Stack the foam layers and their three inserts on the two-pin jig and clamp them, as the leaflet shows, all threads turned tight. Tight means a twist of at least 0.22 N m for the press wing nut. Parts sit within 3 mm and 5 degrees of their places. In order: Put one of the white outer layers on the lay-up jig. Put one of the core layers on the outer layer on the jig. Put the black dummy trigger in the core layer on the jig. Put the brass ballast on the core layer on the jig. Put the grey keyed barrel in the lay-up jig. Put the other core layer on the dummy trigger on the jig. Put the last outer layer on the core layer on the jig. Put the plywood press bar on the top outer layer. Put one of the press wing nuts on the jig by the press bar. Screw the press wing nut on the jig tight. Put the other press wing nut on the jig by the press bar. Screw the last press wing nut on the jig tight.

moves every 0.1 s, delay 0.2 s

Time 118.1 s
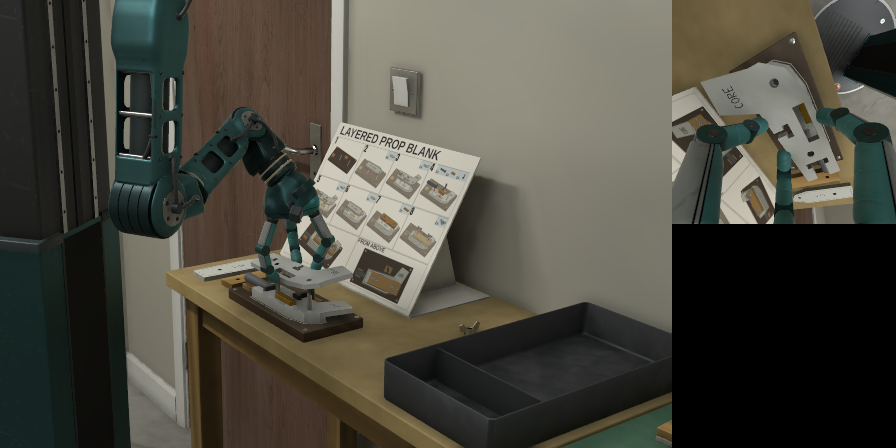C517 R484634639511599507407508537056t500470652i544525653m475515652e432594584

R500500500
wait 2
R499502499
R499504500
R500504500
R500502500
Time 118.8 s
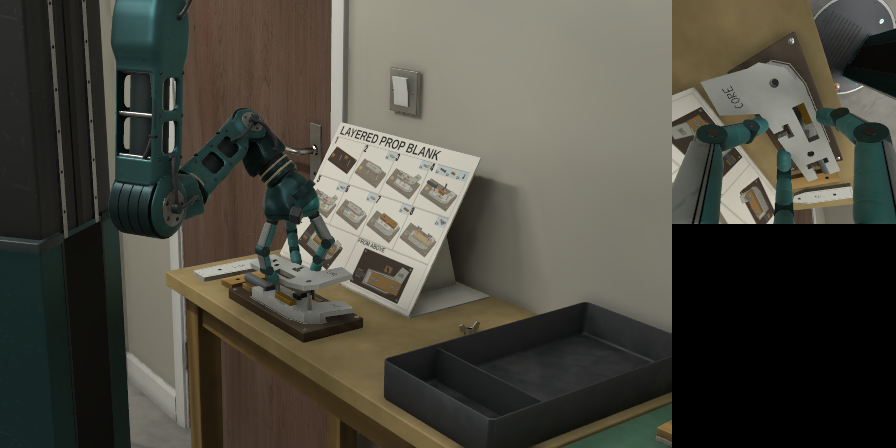C517 R484635638511599507407508537056t500470652i544525653m475515652e432594584

R501502500
R501501501
R502501501499501501500
R502501501498501502500
R501501501498500503500
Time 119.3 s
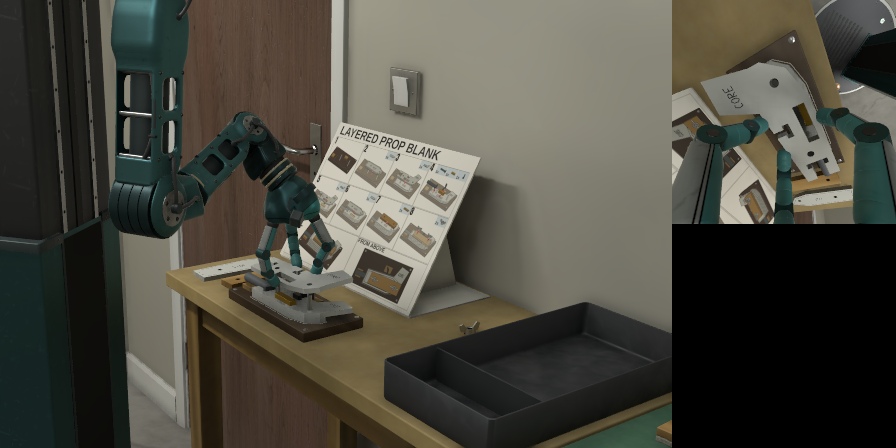C517 R484636639511599507407508537056t500470652i544525653m475515652e432594584

R500502501
R500501500499500501500
R500500500
hold
R500500500
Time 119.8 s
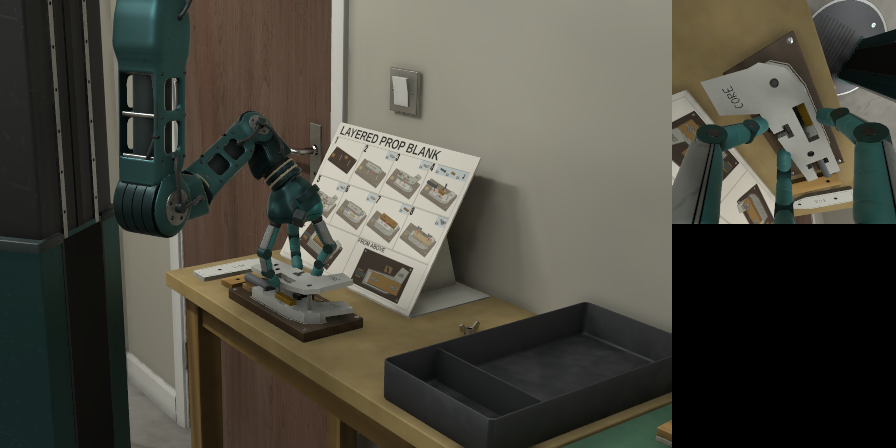C517 R484637639507600504407506537056t500470652i544525653m475515652e433594586

hold
R500502500499500502500
R500503500498500503500
R500503500
R500504499499500501500
R499504499
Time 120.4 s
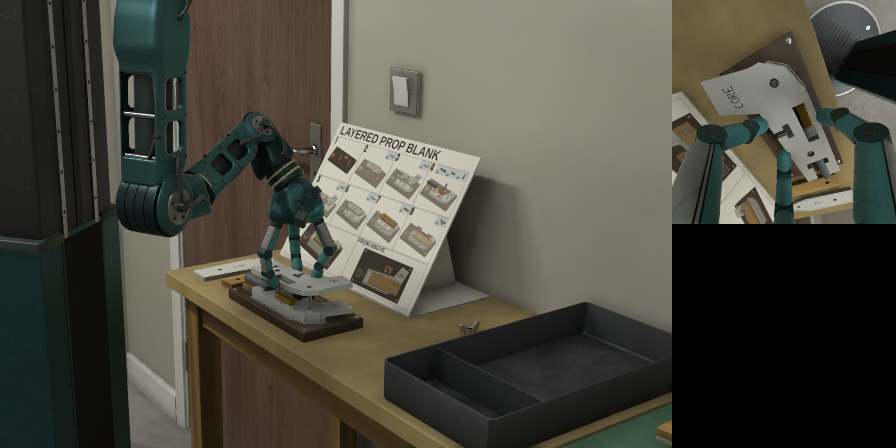C517 R484638639505600502407504537056t500470652i544525653m475515652e434594588

R499503500500500501500
R500503500499500502500
R501504500498500503500
R501507500499500501500
R500510500500500499500
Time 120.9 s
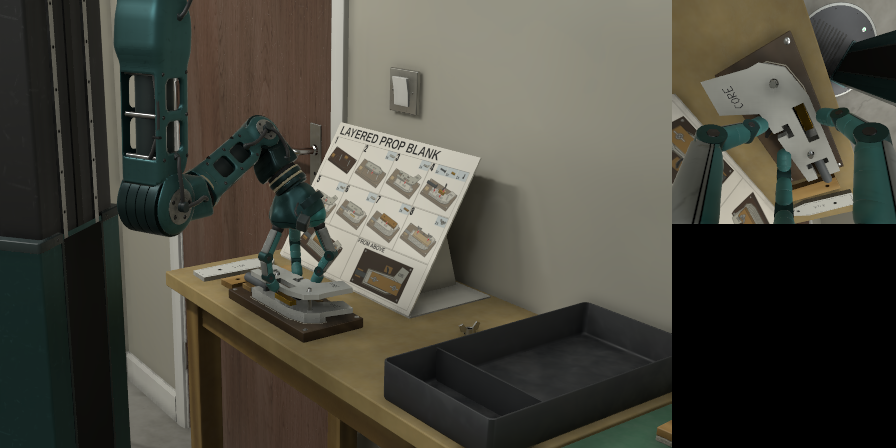C517 R484640639502600500407502537056t500470652i544525653m475515652e434594588

R500508499500500498500
R500504498
R500502499
R500501500
R500500501499500501500
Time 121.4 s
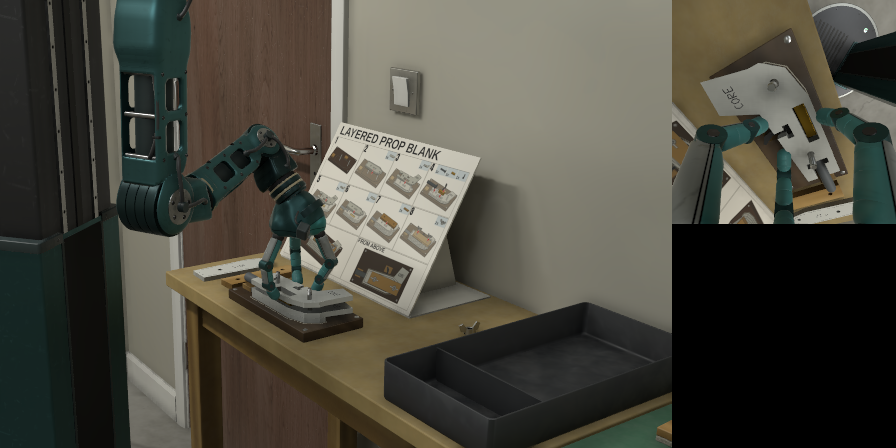C517 R484643639503600500407503537057t500470652i544525653m474515652e434594588

R499500502
hold
R499500501
R500500499
R501501498500500501500
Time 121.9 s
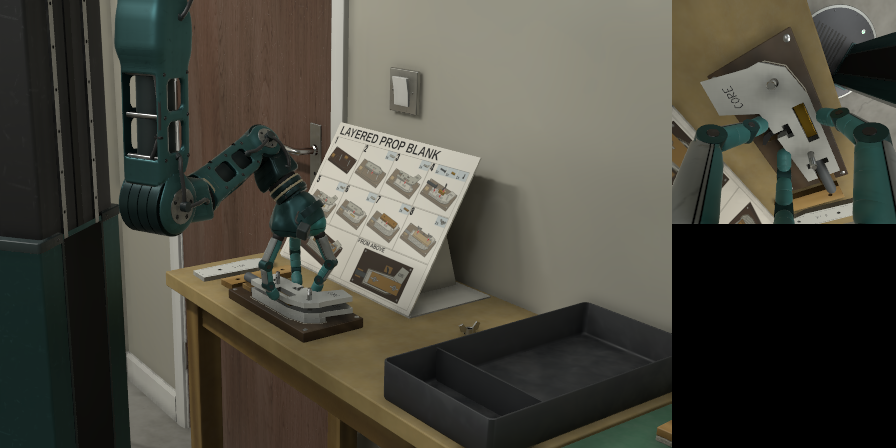C517 R484643639502600499407503537057t500470652i544525653m475515652e435594589

R502501498
hold
hold
R501501500
R500501502500500501500
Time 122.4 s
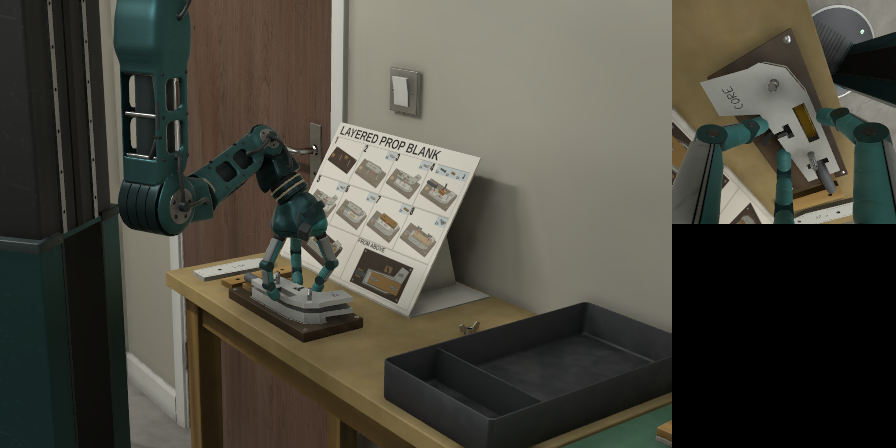C517 R484643639501600499407502537056t500470652i544525653m474515652e435594589

R500501503
R500501502
R499501501500500500500
R500500500
R501500498
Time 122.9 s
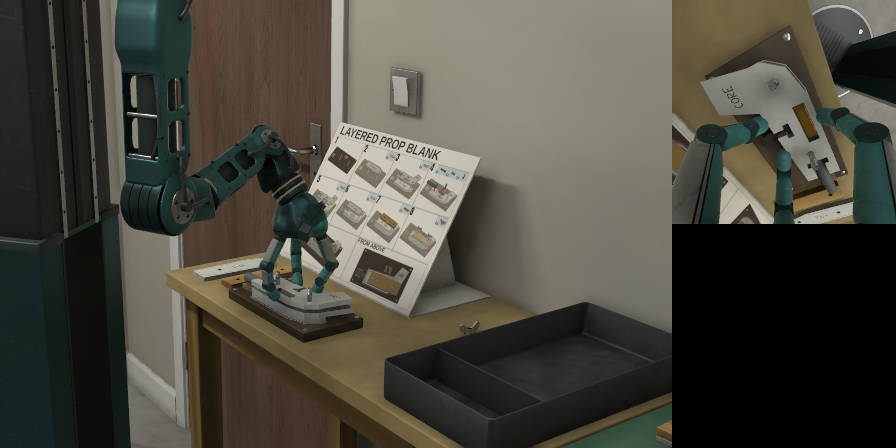C517 R484644639500600499407501537056t500470652i544525653m475515652e435594590

R501501499500500501500
hold
hold
hold
R500501500499500500500
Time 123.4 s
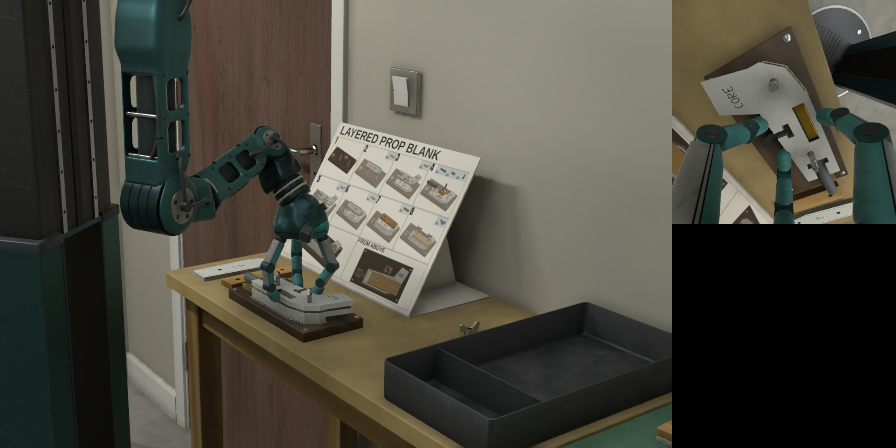C517 R484644639499600499407500537057t500470652i544525653m475515652e435594590

R500502500
R500502500
R500502500
hold
hold
hold
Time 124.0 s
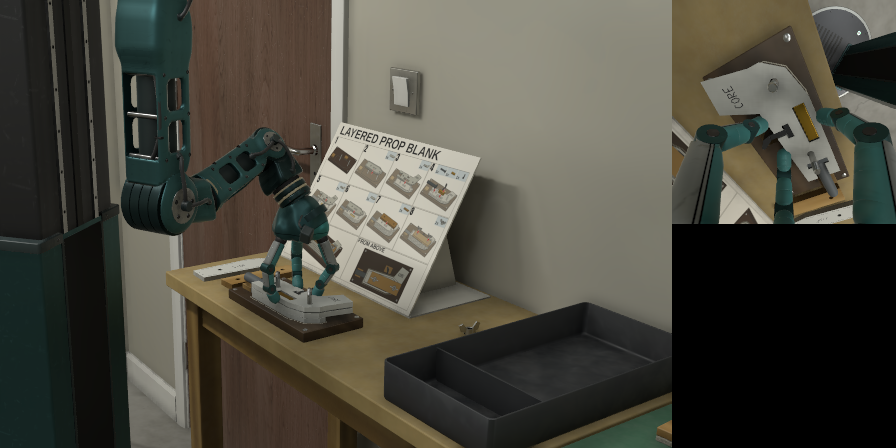C517 R484645639499600498407500537056t500470652i544525653m475515652e435594590

R500500500500500501500t500501500i498499500m500500501
R500499500t500501500i500500501m501500500
R500498500t500499500i501500500m499500500
R500495500t500498500i501500500m498501500
R500487500t500497500m497502500
R498478502500498500500t500496500i501501500m497502500
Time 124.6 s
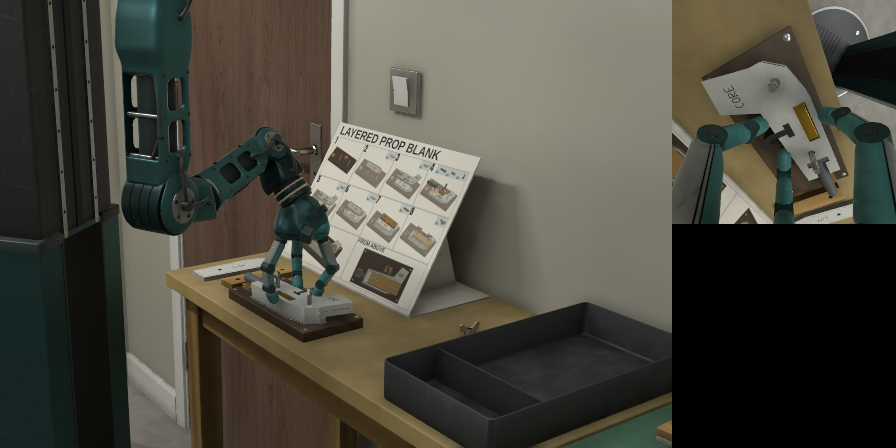C517 R484645639498600498407499537058t500470652i546527654m474515652e435595591

R492474513500491500500t500487500i506504499m488507500
R485474526500482500500t500481500i511507499m484509500
R478484540500473500500t500479500i515509499m481511500
R472494549500466500500t500482500i514508500m484509500
R469499553501463500500i508504500m489506500
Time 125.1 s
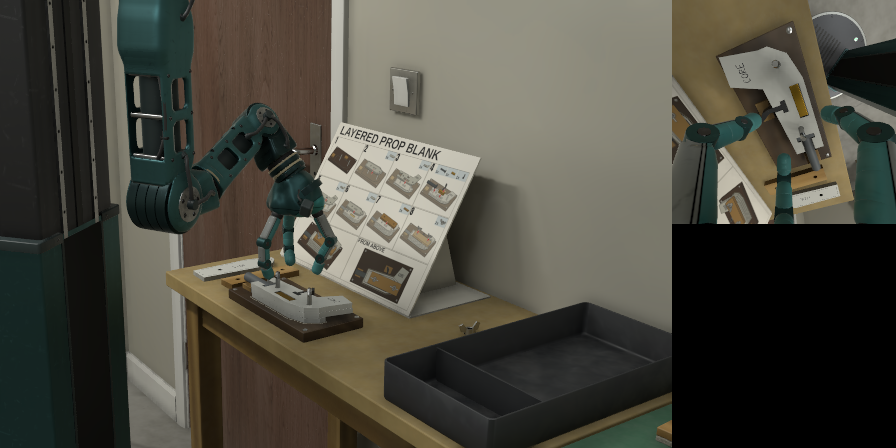C517 R481634645499600498403500524078t500457652i551529653m464521652e437595593

R468500554501462501500i502501500
R468501554501462501500i498499500
R469501554502462501500i496498500
R469501555502462501500i496498500
R469503554502463501500i496497500
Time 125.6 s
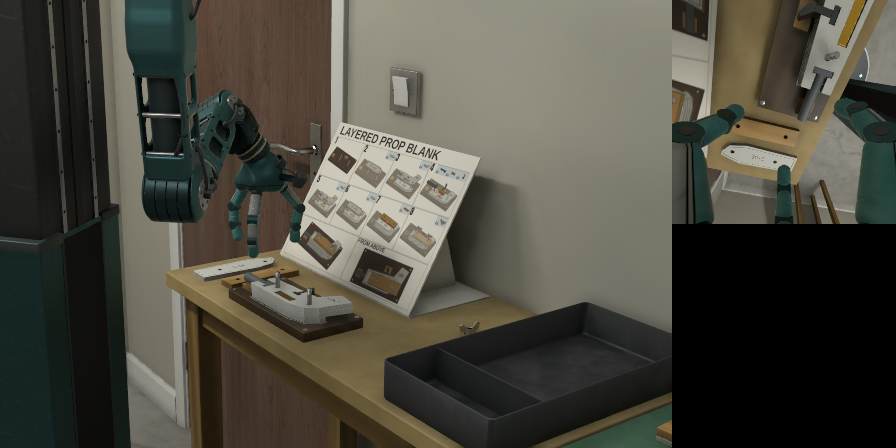C517 R465632673501600497410500457112t500440652i563536653m448530653e439594605

R472513548501467502500i496498500
R478523539501473502500i496497500
R486528525502483501500i496497500
R494528511502492501500i496497500
R498521503501497501500
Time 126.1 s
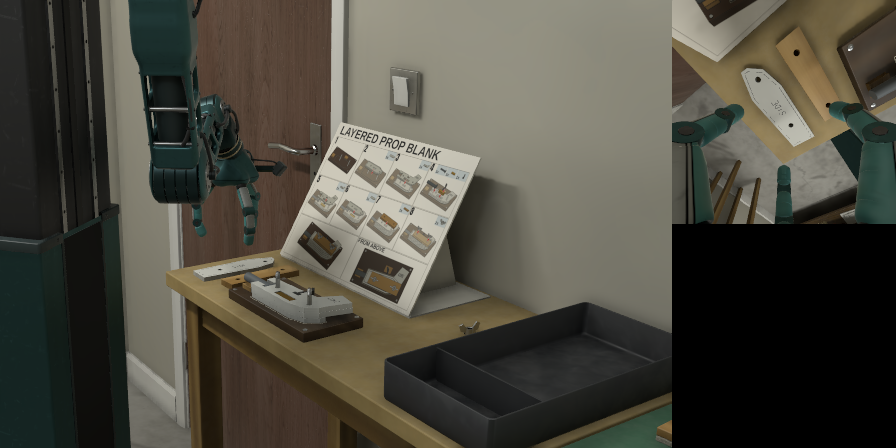C517 R449638700501600498454499411107t500440652i557533653m448530652e438591620

R500512500i498499500
R501505500
R501502499
hold
hold
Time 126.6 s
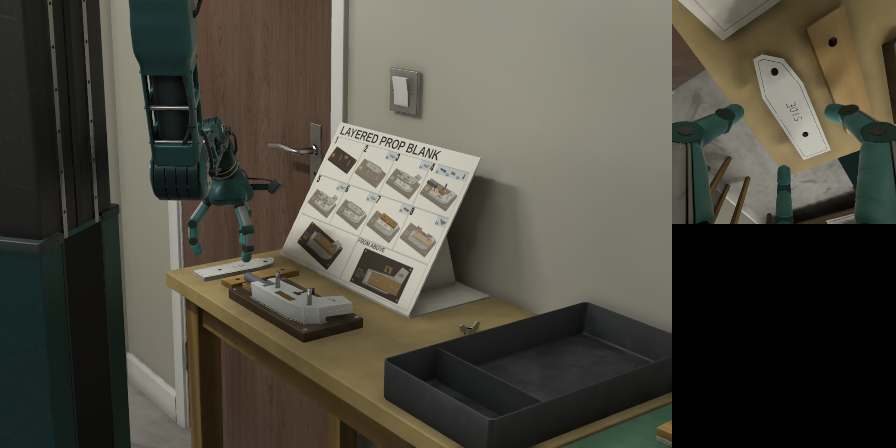C517 R447647703500600499461500408104t500439652i553531653m448530652e438590621

Rt500510500i497498500m509495500
Rt500522500m514492500
Rt500521500m514492500
Rt500518500m512493500
Rm511494500
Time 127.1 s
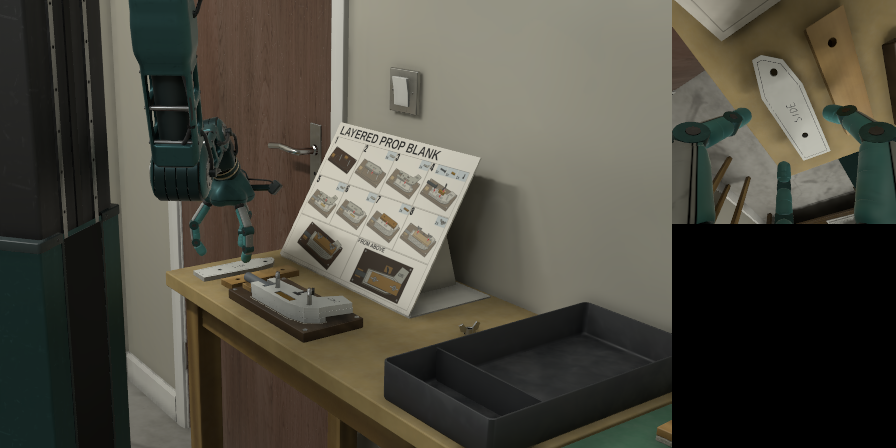C517 R447647703500600500461500408086t500453653i551529653m457525653e438590621

Rm509495500
Rt500502500
hold
Rm502499500
hold
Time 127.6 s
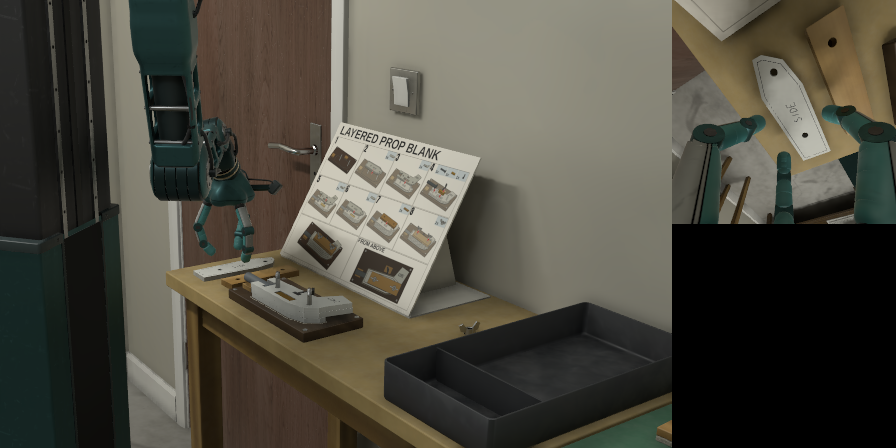C517 R447647703500600500461500408067t500466653i550529653m470517653e438590621

hold
R500507500
R500514500
R500515499
R500512500
R500508500
R500505500
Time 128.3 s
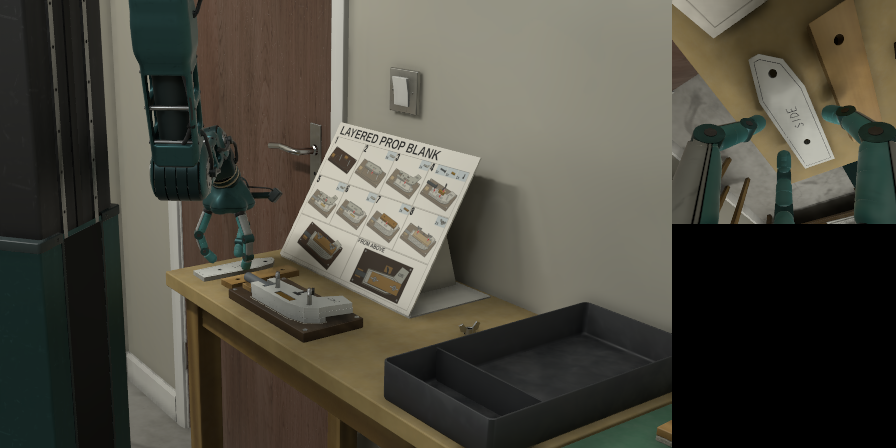C517 R447651703500600500461500408066t500467653i550529653m472516653e438590621

hold
hold
Ri492495500
Ri488493500
Rm499500500
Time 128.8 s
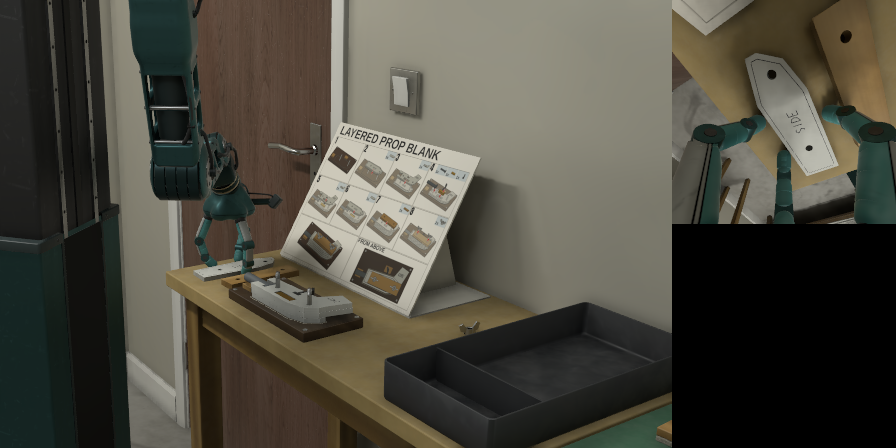C517 R447654703500600500461500408066t500467653i550529653m472516652e438590621

Ri486492499
Ri485491498
Rt500501499i485491497
Rt500502499i485491497
Rt500503498i485491497m501499499
Rt500504499m502499500
hold
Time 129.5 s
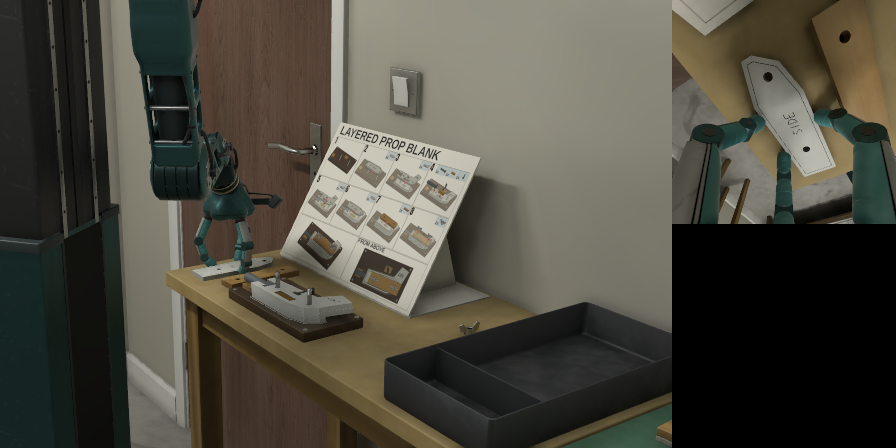C517 R447654703500600500461500408061t500466652i542524653m471517652e438590621

hold
R500502500
R500503500
R500504500t500501500i496497500m501500500
Ri493496500m501499500
Rt500502501i490494499m502499500
Ri486492498
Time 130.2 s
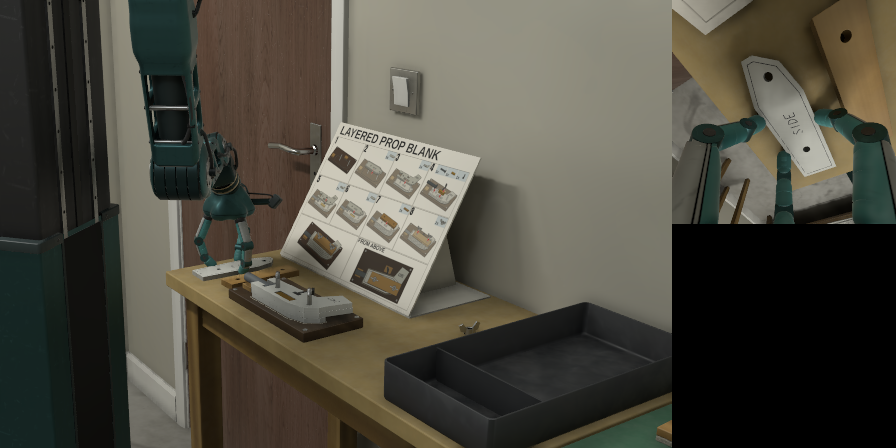C517 R447654703500600500461500408061t500466652i542524653m471517652e438590621

R501503499t500503500i485491497
R501502499m503498499
R500500499500500500500
R500497499
R501492498
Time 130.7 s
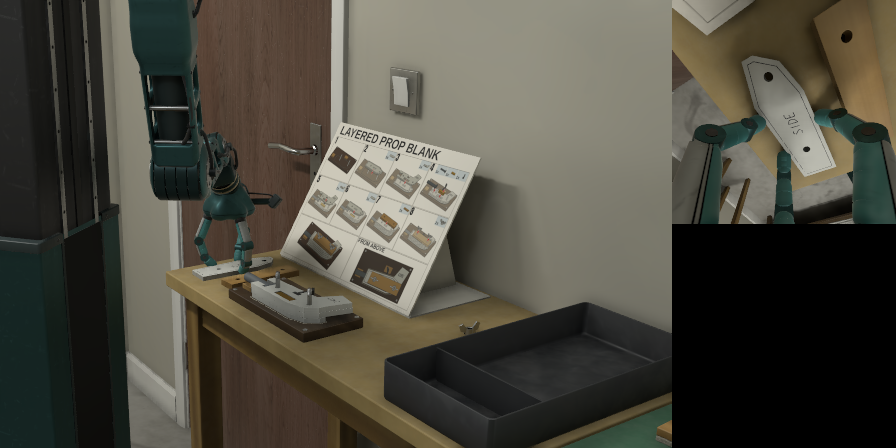C517 R447654703500600500461500408060t500467653i542524653m471517653e438590621

R503489496t500501499i495497500m501500500
R506491491499500500500t500501498i492496500
R509494488i489494499
R511497486t500502498i485491498
R511498486m502499499
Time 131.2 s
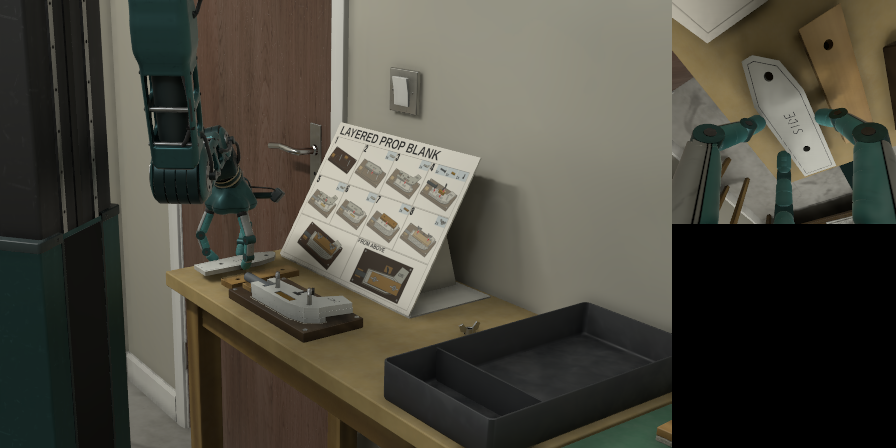C517 R449650700500600500461500408061t500466652i543525653m471517653e439591619

R511499485t500503499i485491497
R511500485
R511501485
R511501486
R509501488
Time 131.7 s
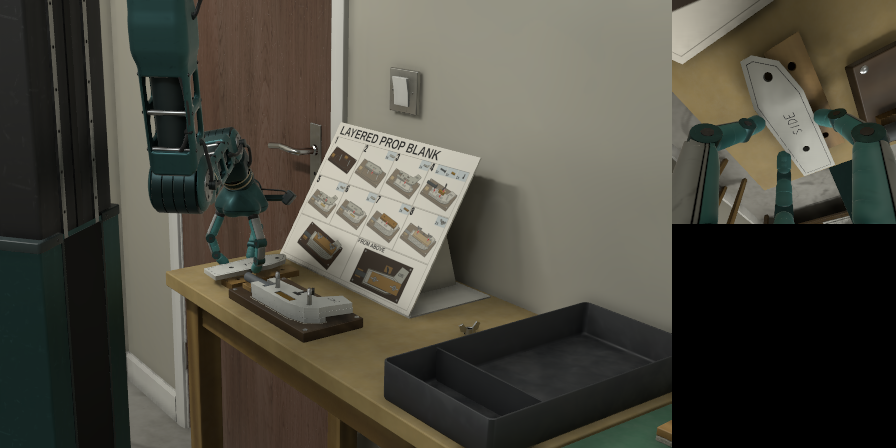C517 R455649692500600499461499408060t500466651i542524653m471517652e440593611

R507501490
R504503494
R501505498
R500505500
R500504501
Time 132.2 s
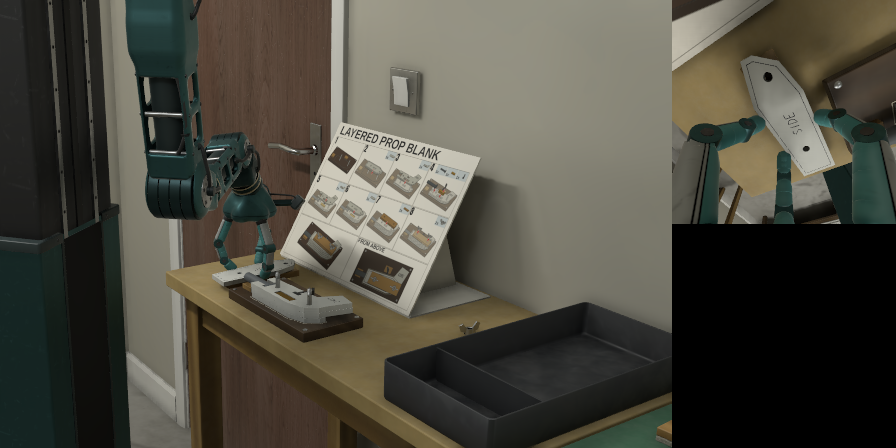C517 R459651687500600499461499408060t500466651i542524653m471517652e440594606

R500505501
R500506500
hold
hold
hold
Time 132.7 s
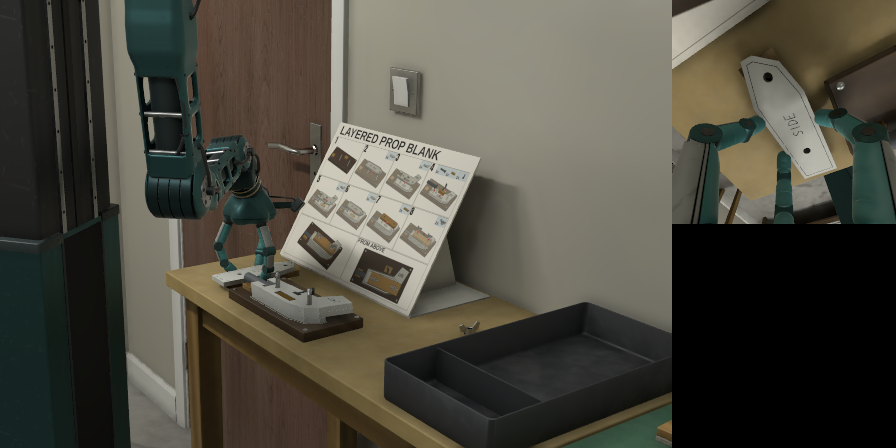C517 R459652687500600499461500408060t500467651i542524653m471517652e440594607

R500492500
R501477498500501500500
R503462495501505500500
R505455488501511500500
R511460476502521501500
R516471466503531502500
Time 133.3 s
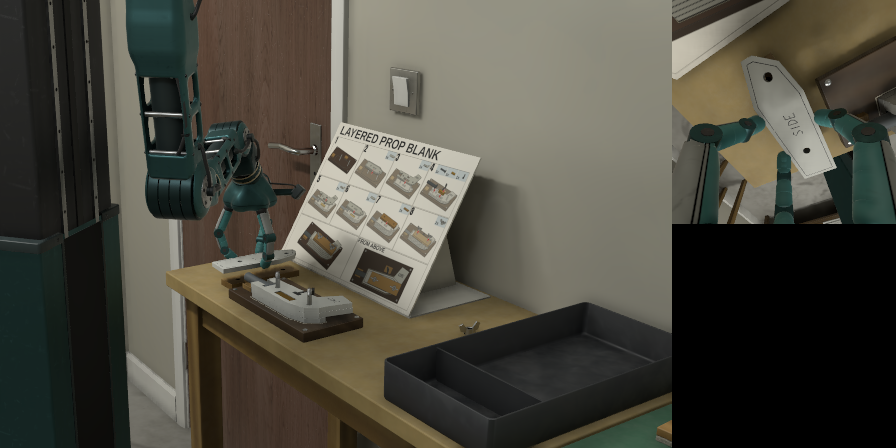C517 R460643686500600500458500409060t500466651i542524653m471517652e440594606

R518484462503536501500
R519494461503537500500
R519499461503537500500
R519501460503537500500
R519501460503537499500
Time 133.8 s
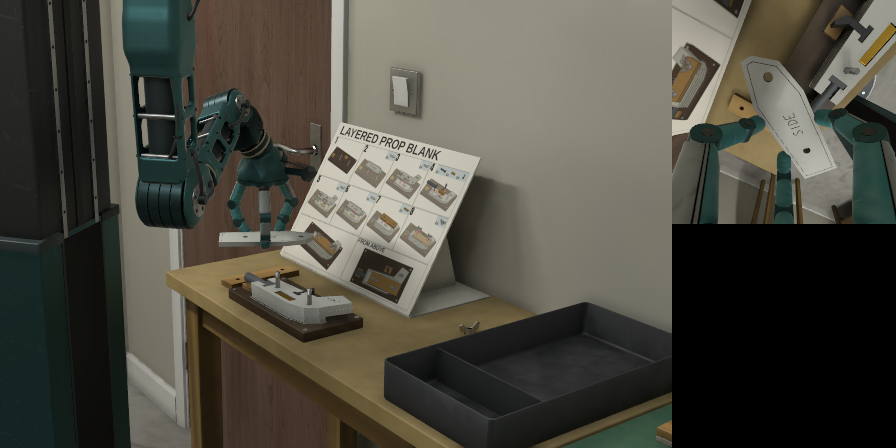C517 R468629669500600506417504445060t500466651i542524653m471517652e438595596

R518501461502537498500
R517502463502535497500
R516504467502532497500
R513507474501525498500
R509510482500517499500
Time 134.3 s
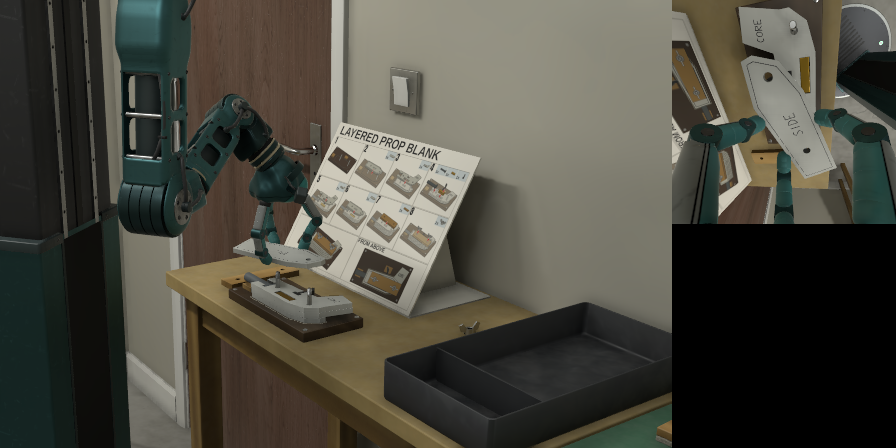C517 R478630648508599511401507510060t500466651i542524653m471517652e434594585

R504510491500509499500
R501508497
hold
R500501500
hold
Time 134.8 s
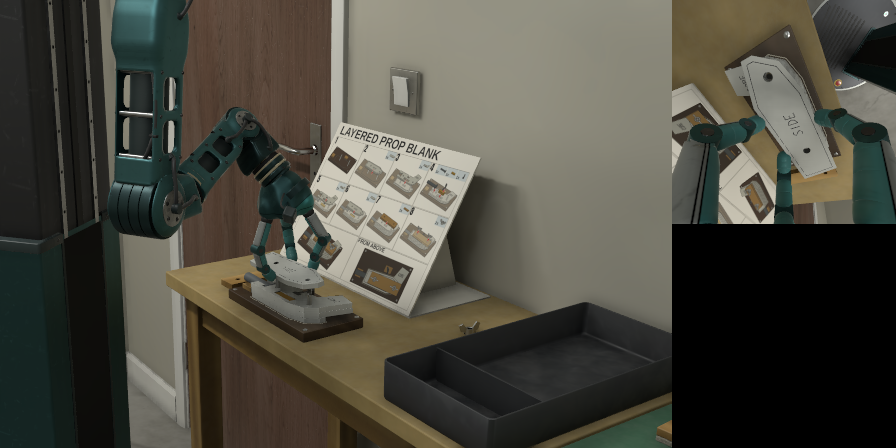C517 R482634640513599509408508538060t500466651i542524653m471517652e432594582

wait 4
R500502500499500500500
R500504500498500501500
R500503501
R501502501
hold
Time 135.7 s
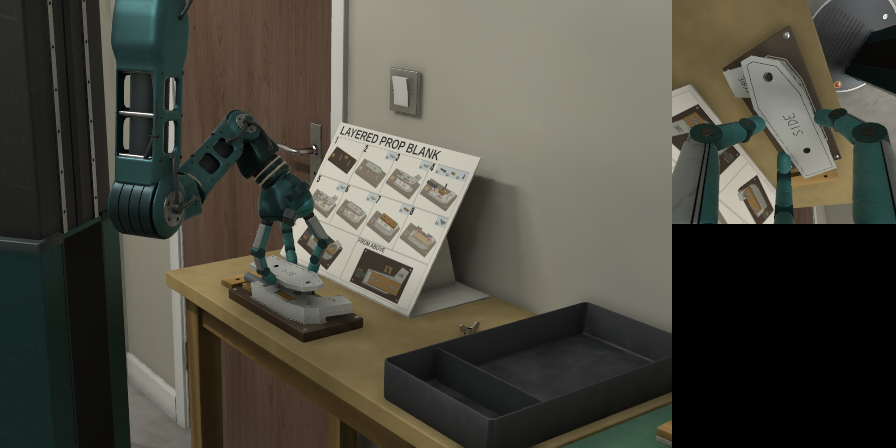C517 R482635640512599508408508537060t500466651i542524653m471517652e432594583

R501501501
R501501501499500501500
R502501501498500503500
R501501501498500503500
R500501500498500502500
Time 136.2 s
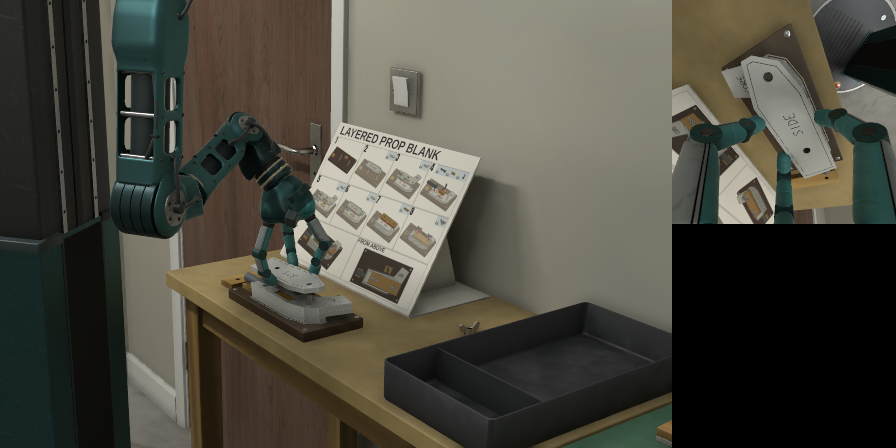C517 R482636640511599507407508537060t500466651i542524653m471517652e433594584

R500501500
hold
hold
R500501499499500502500
R500503500498500503500
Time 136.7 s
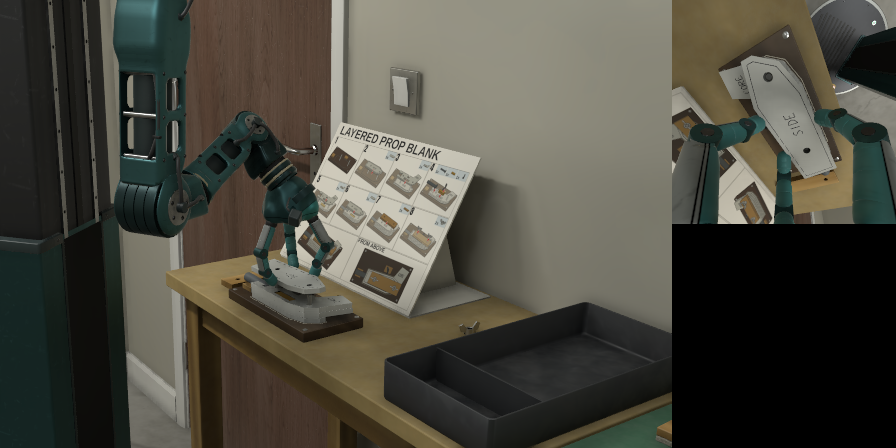C517 R482637640508600504407506537060t500466651i542524653m471517652e434594586

R500504500
R499504499499500502500
R499504499
R499504499
R500503499499500501500
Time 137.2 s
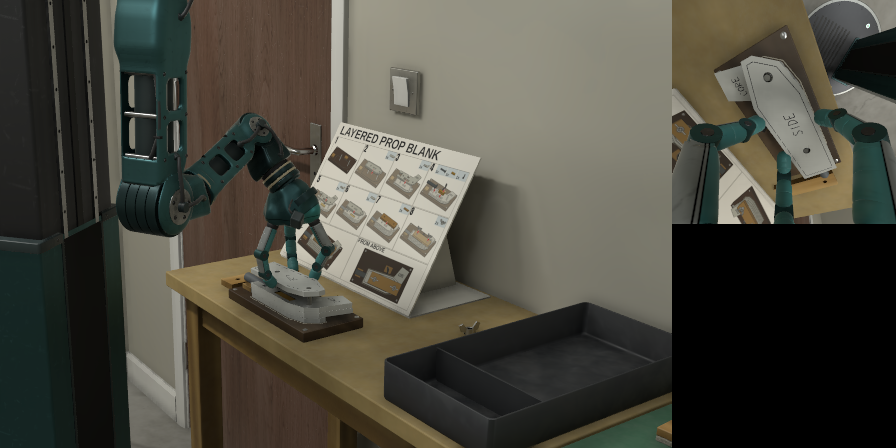C517 R482638640504600502407503537060t500466651i542524653m471517652e434594587

R501503500498500503500
R501506500498500503500
R500508500498500502500
R500508500
R500506500499500501500
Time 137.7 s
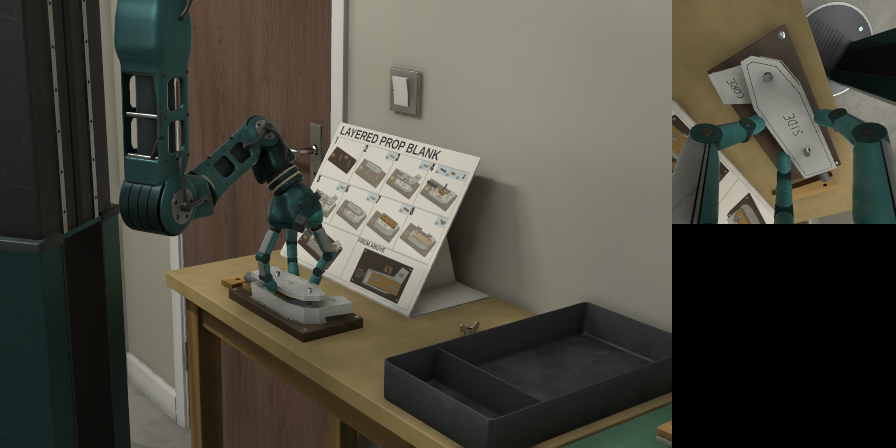C517 R482641640501600500407501537060t500466651i542524653m471517652e435594589

R500503500
hold
hold
R500499500t500501501i497499500m501500500
Rt500500501i499499500
